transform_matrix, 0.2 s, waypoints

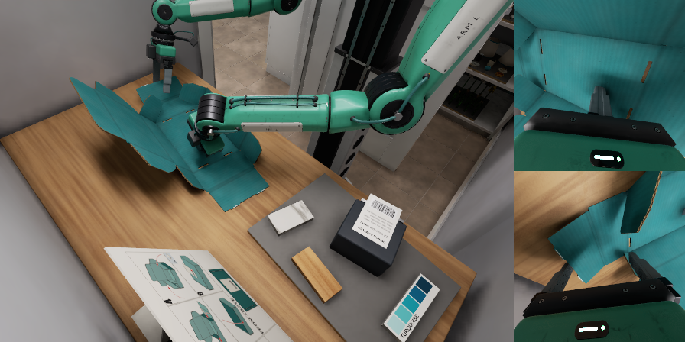R 382 -413 60, 38 21 -90, 20 93 30, 110. L 428 -150 15, -6 -43 -90, 13 89 -44, 0. Base. Camera 736 354 642, -46 -42 -78, -72 69 6
right matrix: -0.903 0.199 0.382 0.382 0.295 0.932 0.210 -0.413 -0.314 0.302 -0.900 0.060; gripper: 0.110
left matrix: -0.990 0.132 -0.058 0.428 0.144 0.890 -0.433 -0.150 -0.006 -0.436 -0.900 0.015; gripper: 0.000
base: 0.000 0.000 0.000

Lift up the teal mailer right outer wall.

right matrix: -0.907 0.201 0.371 0.382 0.313 0.910 0.272 -0.413 -0.283 0.363 -0.888 0.090; gripper: 0.100
left matrix: -0.989 0.133 -0.066 0.421 0.149 0.899 -0.411 -0.148 0.004 -0.416 -0.909 -0.005
